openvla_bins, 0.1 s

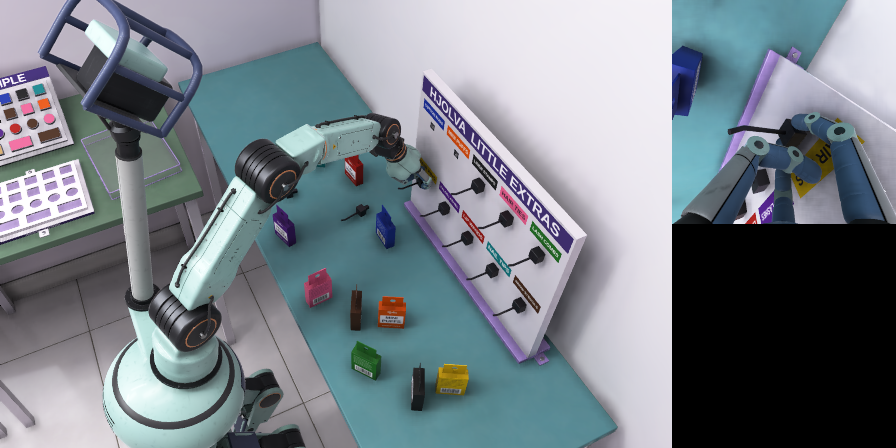R 216 -111 1724, 44 43 78, 81 -57 -14, 29, tips 0 28 103, 18 9 147, -18 9 147. Base. Camera 2231, -2 -64 -76

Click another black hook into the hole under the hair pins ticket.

128 128 129 132 135 121 26 128 128 128 128 128 128 128 128 128 128 128 128
